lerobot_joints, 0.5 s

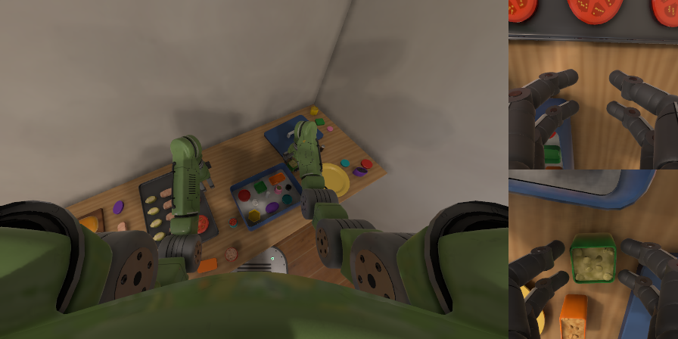R joints 1 21 13 61 140 118 100, 575 -209 41, 0 0 -100, 78 62 0, 55, tips 18 -36 147, 18 35 147, -18 35 147, -18 -35 147. L joints 3 -26 58 79 123 145 -33, 427 217 123, 0 -1 -100, 89 46 0, 30, tips 19 23 146, 18 -23 147, -18 -23 147, -18 23 147. Torso joints 746. Base. Head 0 60. Camera 100 0 815, 49 0 -87, 0 -100 0
{"right_j1.pos": 1.3, "right_j2.pos": 21.5, "right_j3.pos": 13.2, "right_j4.pos": 61.4, "right_j5.pos": 140.0, "right_j6.pos": 118.4, "right_j7.pos": 100.2, "right_grip.pos": 44, "right_thumb_x.pos": 18.3, "right_thumb_y.pos": -35.6, "right_thumb_z.pos": 146.7, "right_index_x.pos": 18.4, "right_index_y.pos": 35.3, "right_index_z.pos": 146.5, "right_middle_x.pos": -18.4, "right_middle_y.pos": 35.0, "right_middle_z.pos": 146.5, "right_ring_x.pos": -18.4, "right_ring_y.pos": -35.3, "right_ring_z.pos": 146.5, "left_j1.pos": 3.5, "left_j2.pos": -25.8, "left_j3.pos": 58.2, "left_j4.pos": 79.0, "left_j5.pos": 122.8, "left_j6.pos": 144.7, "left_j7.pos": -33.5, "left_grip.pos": 24, "left_thumb_x.pos": 18.6, "left_thumb_y.pos": 22.9, "left_thumb_z.pos": 146.5, "left_index_x.pos": 18.4, "left_index_y.pos": -23.0, "left_index_z.pos": 146.6, "left_middle_x.pos": -18.4, "left_middle_y.pos": -23.0, "left_middle_z.pos": 146.6, "left_ring_x.pos": -18.4, "left_ring_y.pos": 23.2, "left_ring_z.pos": 146.5, "t1.pos": 745.5, "forward.pos": 0.0, "left.pos": 0.0, "turn_left.pos": 0.0, "pan.pos": 0.1, "tilt.pos": 60.3}

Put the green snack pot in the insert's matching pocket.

{"right_j1.pos": 1.2, "right_j2.pos": 21.5, "right_j3.pos": 13.1, "right_j4.pos": 61.4, "right_j5.pos": 140.0, "right_j6.pos": 118.3, "right_j7.pos": 100.4, "right_grip.pos": 28, "right_thumb_x.pos": 18.3, "right_thumb_y.pos": -25.3, "right_thumb_z.pos": 145.3, "right_index_x.pos": 18.4, "right_index_y.pos": 22.0, "right_index_z.pos": 144.6, "right_middle_x.pos": -18.4, "right_middle_y.pos": 21.8, "right_middle_z.pos": 144.6, "right_ring_x.pos": -18.4, "right_ring_y.pos": -22.5, "right_ring_z.pos": 144.6, "left_j1.pos": 3.5, "left_j2.pos": -25.8, "left_j3.pos": 58.2, "left_j4.pos": 79.0, "left_j5.pos": 122.8, "left_j6.pos": 144.7, "left_j7.pos": -33.5, "left_grip.pos": 24, "left_thumb_x.pos": 18.6, "left_thumb_y.pos": 22.8, "left_thumb_z.pos": 146.5, "left_index_x.pos": 18.4, "left_index_y.pos": -23.3, "left_index_z.pos": 146.5, "left_middle_x.pos": -18.4, "left_middle_y.pos": -23.2, "left_middle_z.pos": 146.2, "left_ring_x.pos": -18.4, "left_ring_y.pos": 23.3, "left_ring_z.pos": 146.5, "t1.pos": 745.5, "forward.pos": 0.0, "left.pos": -0.2, "turn_left.pos": 0.0, "pan.pos": 0.1, "tilt.pos": 60.3}
